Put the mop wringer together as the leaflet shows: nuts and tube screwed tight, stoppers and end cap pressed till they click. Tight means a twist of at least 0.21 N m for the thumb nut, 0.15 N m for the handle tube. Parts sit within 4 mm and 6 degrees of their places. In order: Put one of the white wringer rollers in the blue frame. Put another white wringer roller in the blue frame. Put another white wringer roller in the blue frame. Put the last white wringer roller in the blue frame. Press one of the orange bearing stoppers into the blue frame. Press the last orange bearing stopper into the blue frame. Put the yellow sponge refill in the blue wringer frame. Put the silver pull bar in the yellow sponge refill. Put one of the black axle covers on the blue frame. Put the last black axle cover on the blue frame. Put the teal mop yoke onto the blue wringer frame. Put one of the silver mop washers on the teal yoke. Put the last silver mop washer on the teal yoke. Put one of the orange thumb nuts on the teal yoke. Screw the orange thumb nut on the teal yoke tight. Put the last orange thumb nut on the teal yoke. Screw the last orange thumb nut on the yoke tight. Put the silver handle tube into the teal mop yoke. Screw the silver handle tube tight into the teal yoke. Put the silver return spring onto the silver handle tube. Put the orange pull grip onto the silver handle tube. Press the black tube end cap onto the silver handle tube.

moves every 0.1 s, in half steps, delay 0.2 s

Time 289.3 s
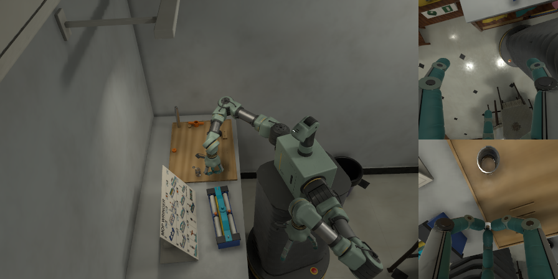C545 R484883564500600500574500567012t500485632i512507632m488506632e504812628 L569820418500600500469500595142t500582647i571459647m429459647e621790381

R507444366500472500500
R513448364498470501500
R523452365498468501500
R530458365498468501500
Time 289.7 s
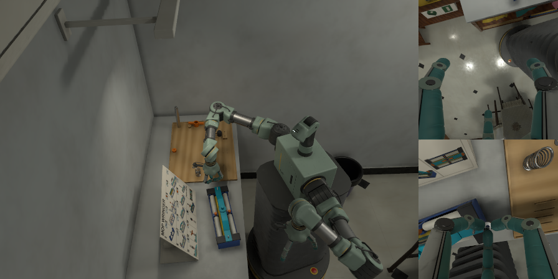C545 R484875544501600500564500576012t500485632i512507632m488506632e495807613 L569820418500600500469500595142t500582647i571459647m429459647e621790381

R541466367500468500500
R549474367500468500500
R551480368500468500500
R550488366498468501500
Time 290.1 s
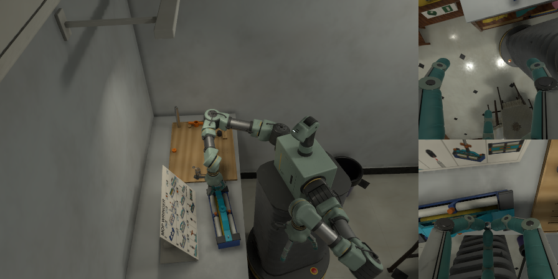C545 R489868518500600500547500588012t500485632i512507632m489506632e486802585 L569820418500600500469500595142t500582647i571459647m429459647e621790381

R545496365498470501500
R539504364497472499500
R533512365497474499500
R530518367498474501500
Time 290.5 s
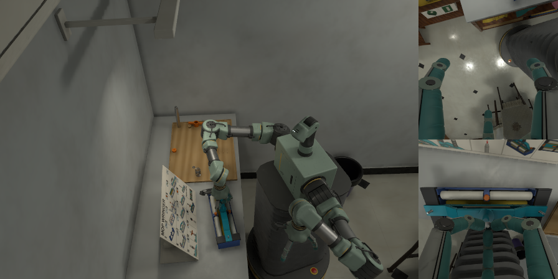C545 R497866495500600501530499595012t500485632i512507632m489506632e486800561 L570820418500600500469500595142t500582647i571459647m429459647e621790381

R525524378498478501500
R520526393498480501500
R515530418
R512530442498492501500
